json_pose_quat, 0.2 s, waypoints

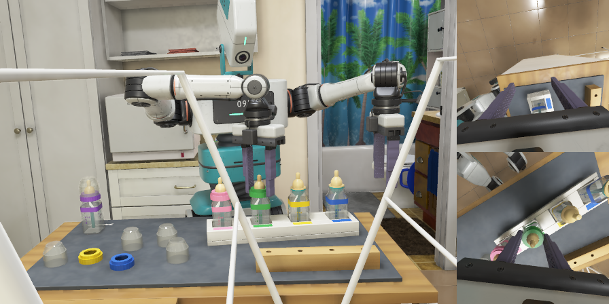R 475 -55 990, 0 0 -100, 79 61 0, 52. L 535 260 1001, 0 0 -100, 96 -26 0, 90. Base. Camera 1483 -352 1285, -96 21 -18, 22 97 -5
{"right": {"position": [0.475, -0.055, 0.990], "rotation": [0.001, 0.439, 0.899, -0.001], "gripper": 0.052}, "left": {"position": [0.535, 0.260, 1.001], "rotation": [0.001, -0.795, -0.607, 0.000], "gripper": 0.090}, "base": [0.000, 0.000, 0.000]}

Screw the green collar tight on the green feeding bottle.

{"right": {"position": [0.474, -0.056, 0.989], "rotation": [0.001, 0.651, 0.759, -0.001], "gripper": 0.048}}
